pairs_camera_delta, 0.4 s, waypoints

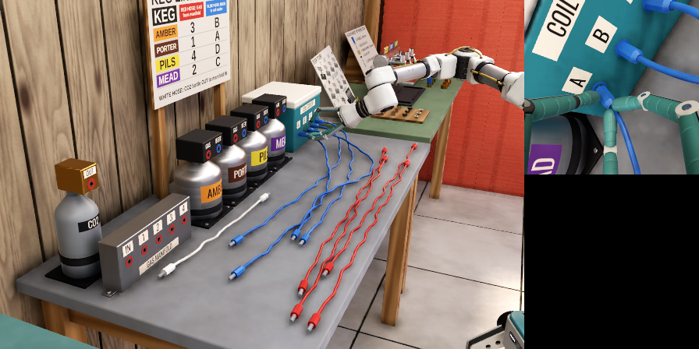R 166 -140 1897, -77 35 53, 48 87 11, 11, tips 0 -22 200, 7 3 195, -7 2 195. Base. Camera 643, 0 -93 -37

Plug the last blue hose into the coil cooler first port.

position x=-21 y=-8 z=+9 rotation rx=+0.7 ry=-0.5 rz=+1.3 grip=+10 thumb thumb_x=+0 thumb_y=-1 thumb_z=+0 index index_x=-18 index_y=-11 index_z=-7 middle middle_x=+23 middle_y=-11 middle_z=-11 | base forward=+0 left=+0 turn_left=+0.0
